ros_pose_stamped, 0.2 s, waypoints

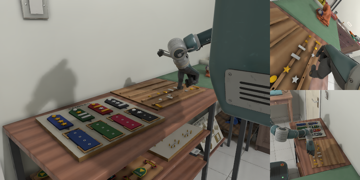R 477 -397 886, 0 2 -100, 1 -100 -2, 19, tips 17 23 106, 17 71 108, 7 44 74, -10 41 66, -21 39 60. Base. Camera -37 399 1175, 70 -65 -30, -68 -73 -1
pose: {position: {x: 0.4774, y: -0.3968, z: 0.8857}, orientation: {x: -1.000, y: -0.005, z: 0.002, w: 0.010}}
gripper: {position: 0.0194}
thumb: {thumb_x: 0.0169, thumb_y: 0.0231, thumb_z: 0.1064}
index: {index_x: 0.0167, index_y: 0.0714, index_z: 0.1077}
middle: {middle_x: 0.0066, middle_y: 0.0436, middle_z: 0.0740}
ring: {ring_x: -0.0103, ring_y: 0.0405, ring_z: 0.0661}
little: {little_x: -0.0212, little_y: 0.0393, little_z: 0.0598}
base: {forward: 0.0000, left: 0.0000, turn_left: 0.000}

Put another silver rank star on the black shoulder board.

pose: {position: {x: 0.4786, y: -0.4217, z: 0.8799}, orientation: {x: -1.000, y: -0.005, z: 0.001, w: 0.003}}
gripper: {position: 0.0196}
thumb: {thumb_x: 0.0169, thumb_y: 0.0224, thumb_z: 0.1065}
index: {index_x: 0.0172, index_y: 0.0716, index_z: 0.1083}
middle: {middle_x: 0.0066, middle_y: 0.0436, middle_z: 0.0741}
ring: {ring_x: -0.0104, ring_y: 0.0405, ring_z: 0.0659}
little: {little_x: -0.0209, little_y: 0.0394, little_z: 0.0597}
